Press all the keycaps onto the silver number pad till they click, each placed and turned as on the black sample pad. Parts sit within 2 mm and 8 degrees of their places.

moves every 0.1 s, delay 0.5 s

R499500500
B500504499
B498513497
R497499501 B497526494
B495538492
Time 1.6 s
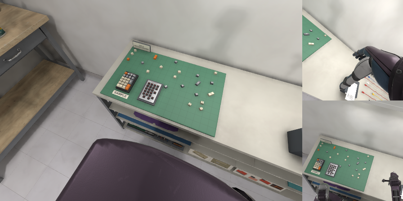C562 R628578285500600500542500591081t513490603i518589604m503590605r489590602l476588586e611547199

B494550489
B492559487
B492564486
B492566486
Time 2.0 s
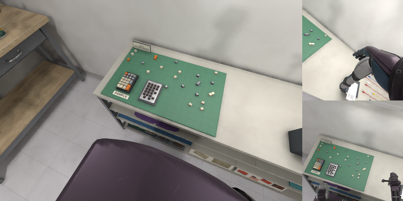C562 R628578285499600500542500591081t513490603i518589604m503590605r489590602l476588586e610547199

B493566486
B493564486
R500500501 B493558487
B494549489
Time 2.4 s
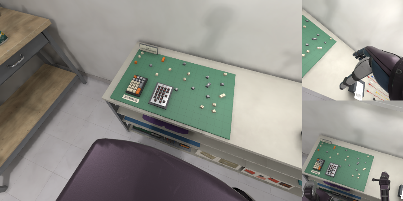C562 R628578286500600500541500591081t513490603i518589604m503590605r489590602l476588586e614547199

B495538492
B497526494
B498513497
hold
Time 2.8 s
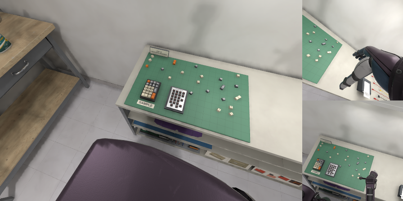C562 R628578285500600500542500591081t513490603i518589604m503590605r489590602l476588586e614547198

hold
hold
hold
hold
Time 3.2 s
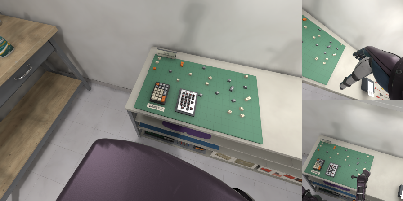C562 R629577285500600500542500591081t513490603i518589604m503590605r489590602l476588586e613547198

R498501501
R500507500e500508499
R500516499e500517499
R499524500e500524499
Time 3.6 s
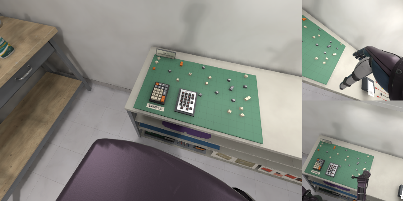C562 R629578285499600500542500591081t513490603i518589604m503590605r489590602l476588586e610547199

R499528501e500525499
R499528501e500525499
R499525500e500524499
R498520500e500523499
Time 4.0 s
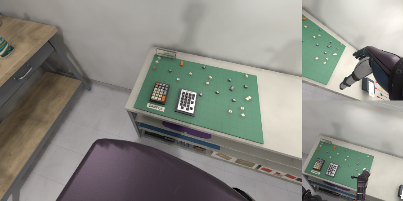C562 R629578285500600500541500591081t513490603i518589604m503590605r489590602l476588586e611546199

R498512500e500518500
hold
R499499501
hold
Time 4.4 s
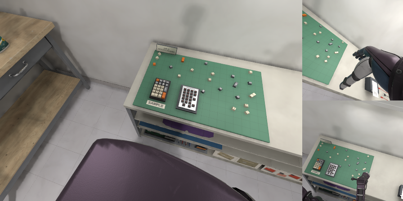C562 R629580285500600500541500591081t513490603i518589604m503590605r489590602l476588586e611546198

hold
hold
hold
R499500500i499500500m500492500r500497501
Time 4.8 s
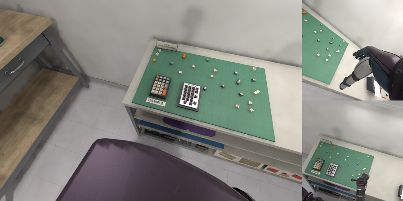C562 R628578285500600500542500591081t513490603i518589604m503590605r489590602l476588586e611547198

Ri497500500m500471494r500480500l501490505
Ri496500500m501453476r501451484l504464503
Ri496500500m502458464r502449462l506447484
Rm502476467r502467457l505457462
Rr501490471l502481462
Rm500498493
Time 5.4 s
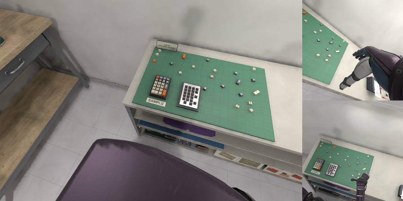C562 R628578285500600500542500591081t513490603i518589604m503588605r489590602l476588586e611547199

Rm500500495
Rr500500498
R498500503l501500499
R496500509499500500500r500500498
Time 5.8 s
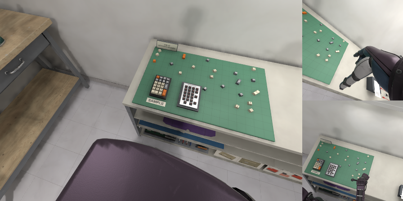C562 R628578285500600500542500591061t513490603i513588604m505538572r491534569l482535573e611547199

R492500518
R488500528498501500500r500500498
R483501537497501500500
R477503544497501500500
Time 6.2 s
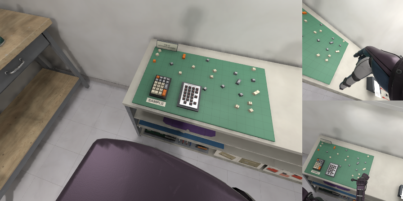C562 R628578285500600500542500591060t513489603i513588604m505537563r491533558l482533551e611547199

R471504550497500499500
R464506554497500499500e501484557
R456509558497500498500e496483564
R448512559e490485568
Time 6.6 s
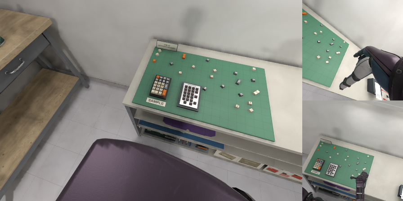C562 R626578291500600499542501591060t513489603i513588604m505537562r491533557l482533550e612545204

R440515559499500498500e484490570
R433517556e478493569
R426520552501499499500e471496569
R423521546502499499500e466499564
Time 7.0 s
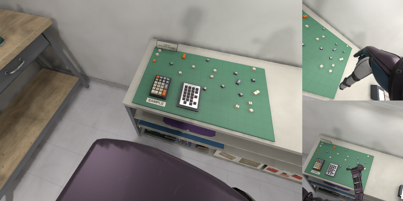C562 R616580309500600494542506590060t513489603i513588604m505537562r491533556l482533550e614539224

R421522539503498499500e461501560
R420522532504498500500e458503554
R423521525504498501500e458505546
R427519519504497502500e458507540
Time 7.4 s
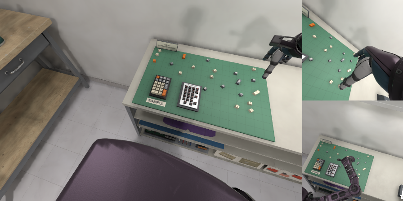C562 R594585331502600491543507590060t513489603i513588604m505537562r491533556l482533550e608534251

R435517513503497502500e462508532
R444515507503498502500e466506525
R455511504503498501500e473505518
R467508501e480503512
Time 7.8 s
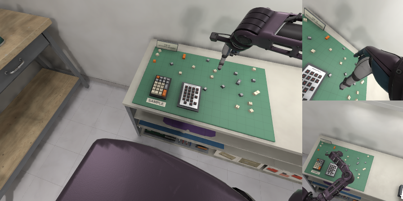C562 R565594347503600494541504591060t513489603i513588604m505537562r491533556l482533550e593534274

R480504500501499501500
R491502500
hold
hold
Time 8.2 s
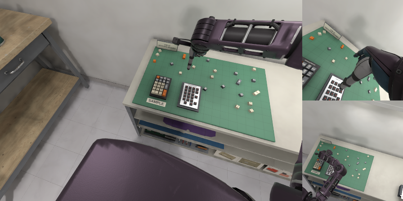C562 R542600353501600497538502592060t513489603i513588604m505537562r491533556l482533550e578537287

hold
R499499499
hold
R499498498
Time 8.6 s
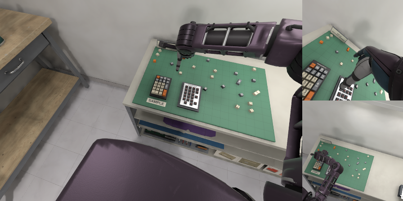C562 R531603354500600499537501593060t513489603i513588604m505537562r491533556l482533550e573538291

hold
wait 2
R498502499t500505501i500495501
R498506499501500499500t500512501i500488501
R498512499t500513501i500488501
